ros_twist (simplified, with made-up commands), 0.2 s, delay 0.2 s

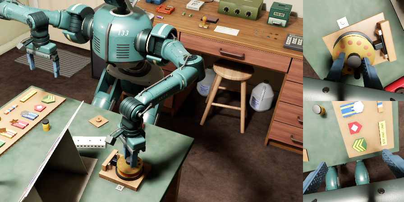R 390 -147 961, 0 0 -100, 0 -100 0, 110. L 571 339 852, 0 -1 -100, -56 -83 0, 34. Base. Camera 1350 741 1707, -75 -33 -57, -43 90 5

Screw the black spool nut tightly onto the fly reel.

right_twist: {linear: {x: 0.000, y: 0.000, z: 0.000}, angular: {x: 0.00, y: 0.00, z: 0.00}}
right_gripper: {position: 0.110}
left_twist: {linear: {x: 0.000, y: 0.000, z: 0.000}, angular: {x: 0.01, y: 0.00, z: 0.02}}
left_gripper: {position: 0.019}
cmd_vel: {linear: {x: 0.000, y: 0.000}, angular: {z: 0.00}}
